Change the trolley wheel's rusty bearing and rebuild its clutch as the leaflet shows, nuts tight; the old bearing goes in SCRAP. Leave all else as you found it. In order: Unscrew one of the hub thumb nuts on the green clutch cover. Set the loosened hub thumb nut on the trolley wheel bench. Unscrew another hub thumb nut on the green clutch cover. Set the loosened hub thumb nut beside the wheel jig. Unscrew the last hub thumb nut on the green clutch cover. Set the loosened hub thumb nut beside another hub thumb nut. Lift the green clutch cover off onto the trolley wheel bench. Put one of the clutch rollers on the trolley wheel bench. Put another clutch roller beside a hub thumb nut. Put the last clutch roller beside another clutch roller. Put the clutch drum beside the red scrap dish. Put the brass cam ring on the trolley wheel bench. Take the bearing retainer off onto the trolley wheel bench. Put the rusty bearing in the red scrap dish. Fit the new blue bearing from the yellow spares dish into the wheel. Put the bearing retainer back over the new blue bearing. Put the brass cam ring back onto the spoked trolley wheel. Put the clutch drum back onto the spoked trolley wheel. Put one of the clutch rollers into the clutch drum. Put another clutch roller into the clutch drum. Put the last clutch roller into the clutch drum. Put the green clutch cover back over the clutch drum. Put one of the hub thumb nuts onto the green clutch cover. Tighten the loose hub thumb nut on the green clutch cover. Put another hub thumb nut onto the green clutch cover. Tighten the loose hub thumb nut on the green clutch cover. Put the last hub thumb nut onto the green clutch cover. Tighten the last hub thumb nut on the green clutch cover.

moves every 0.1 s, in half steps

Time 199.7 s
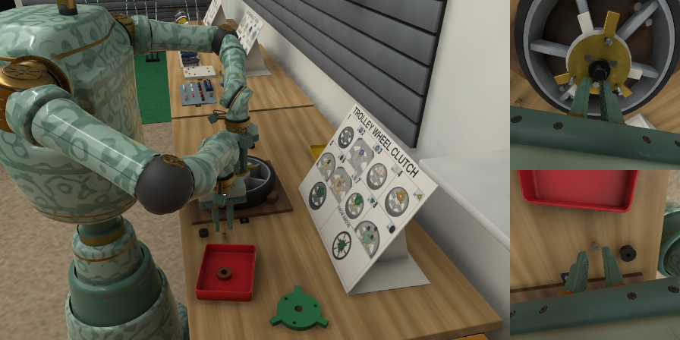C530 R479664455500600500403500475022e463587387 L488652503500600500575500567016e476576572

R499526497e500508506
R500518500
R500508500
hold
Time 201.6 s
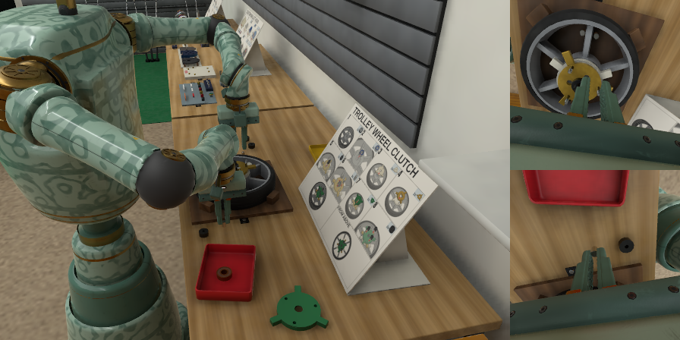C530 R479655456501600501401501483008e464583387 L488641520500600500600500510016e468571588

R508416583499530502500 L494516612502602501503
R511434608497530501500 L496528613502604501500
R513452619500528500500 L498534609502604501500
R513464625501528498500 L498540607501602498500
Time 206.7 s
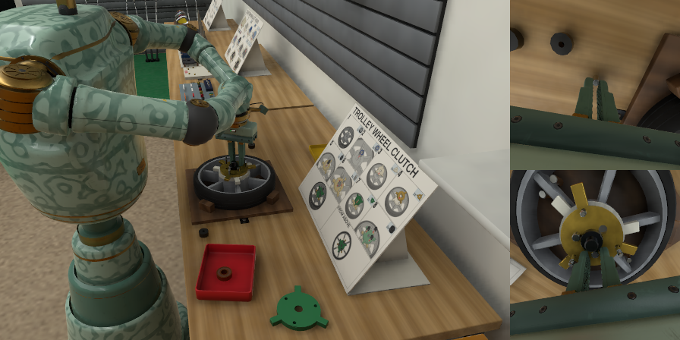C530 R486650514500600499405500532016e469586444 L487669562500600500520500402008e442582609

R500474500 L498490499
R502450494502494501500 L498476499
R510446470502466501500 L498442495
R519458436500432500500 L497412486
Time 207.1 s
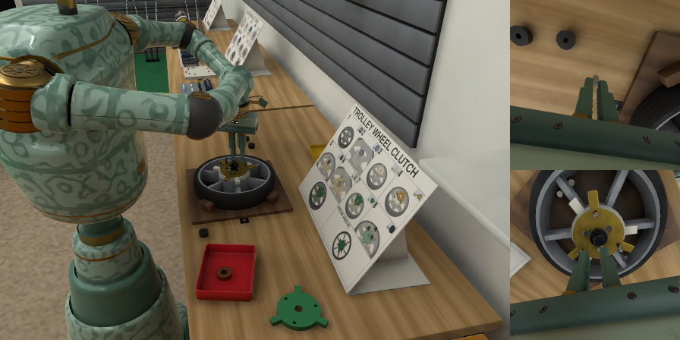C530 R487641509500600500401500515016e471581440 L487660562500600500520500402008e441580610

R529476406500412500500 L492406456
R533492384500406500503 L486416426502500501500
R536500377500406500500 L483436401e561486466
R537504375500406500512 L480452387
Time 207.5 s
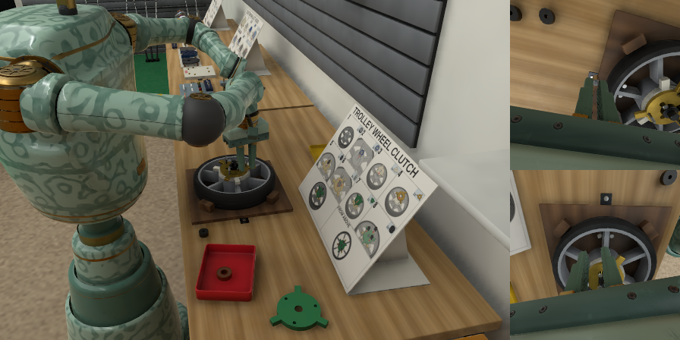C530 R494639485501600500414501448030e474574419 L484644545501600500520500402008e447575607

R539508375500406500500 L478464382
R537510379500406500514 L479470380
R535514378497404501500 L479478380
R535516378498404499513 L479490384
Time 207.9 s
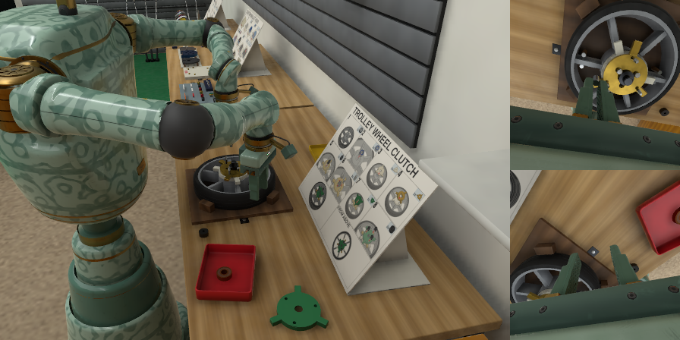C530 R502642459500600500468500405056e471569398 L480639519500600501520501402008e464575592

R535516378500406500500 L484510405
R536514377500406500513 L488526433
R537514379498404499500 L492532465
R536514381498404499514 L497528490
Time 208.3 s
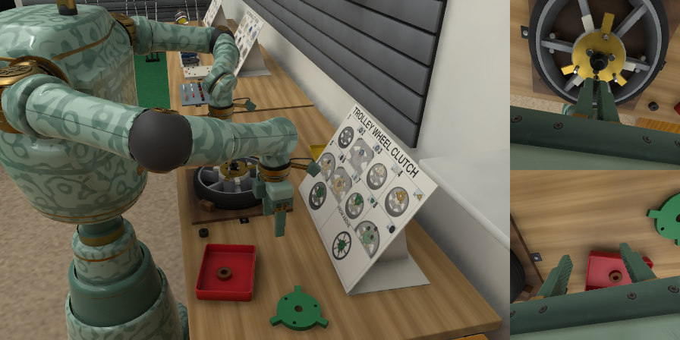C530 R510645433500600500538500407083e465566384 L477644506500600501520501402008e473578578

R535516380500406500500 L500516500
R535516380500406500513 L499506502
R535518380500406500500
R535524385500408500506
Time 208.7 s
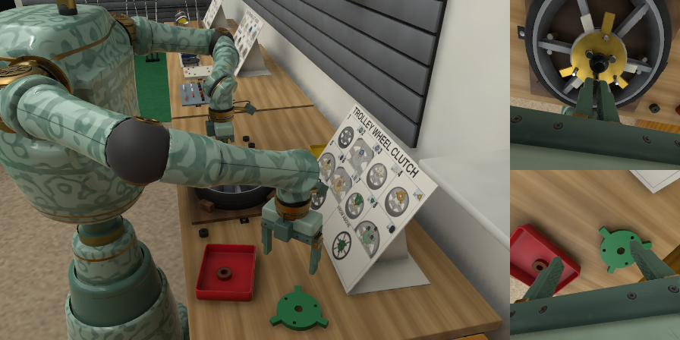C530 R517649410500600500584501446097e460566375 L477645507500600500520500402008e472580578

R526542407498420499500
R517558436498438499500
R510556465498460499500
R504542489498478499500
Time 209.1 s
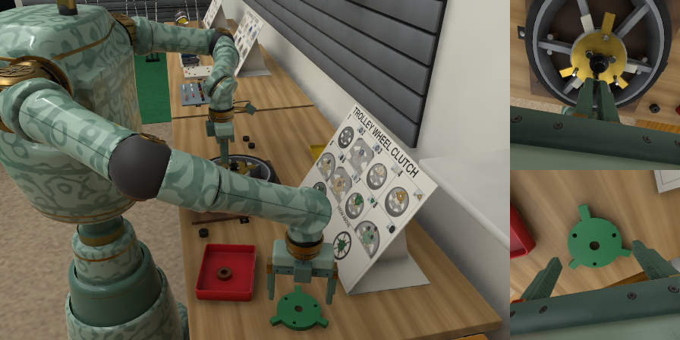C530 R521660395500600500600500491103e459572375 L477646507500600500520500402008e472580578

R500522500
R499506502501498498500
hold
hold
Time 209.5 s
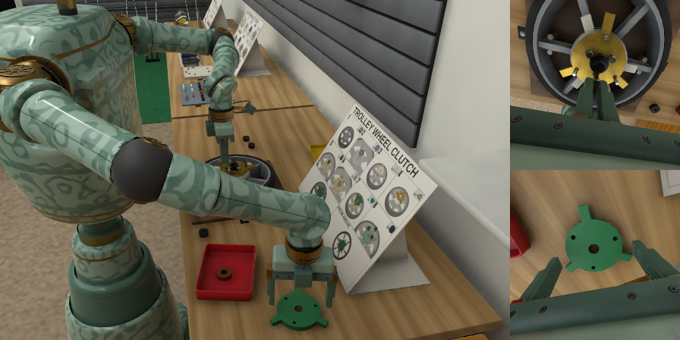C530 R522662395500600500600500494103e459574376 L477645507500600500520500402008e472580578

hold
hold
hold
R499498502
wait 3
L498504499
L498508499
